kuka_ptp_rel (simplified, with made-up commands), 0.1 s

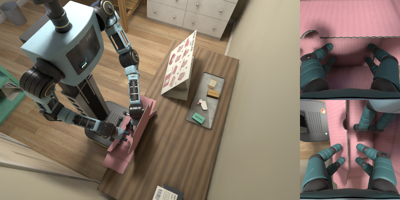R joints -22 5 -3 116 16 -83 4, 335 -185 63, 16 22 -96, 99 0 17, 31, tips 19 -26 130, 19 22 129, -19 21 130, -19 -20 130. L joints 34 -8 -70 56 30 -77 -30, 381 -72 16, 0 0 -100, 1 100 0, 76, tips 19 47 131, 19 -45 131, -19 -45 131, -19 47 131. Torso joints 856. Base. Camera 609 -399 1113, -19 43 -89, 91 41 0

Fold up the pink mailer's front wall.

R: PTP_REL {A1 -3.28, A2 -0.16, A3 -0.74, A4 4.33, A5 -2.15, A6 -2.19, A7 0.84}
R: GRIP(18.6)
R: SET_thumb({thumb_x 0.0, thumb_y -2.4, thumb_z 0.5})
R: SET_index({index_x 0.0, index_y 3.9, index_z 1.2})
R: SET_middle({middle_x 0.0, middle_y 4.0, middle_z 1.2})
R: SET_ring({ring_x 0.0, ring_y -3.6, ring_z 1.2})
L: PTP_REL {A1 0.03, A2 -0.06, A3 0.02, A4 -0.15, A5 0.03, A6 0.05, A7 -0.06}
L: GRIP(80.0)
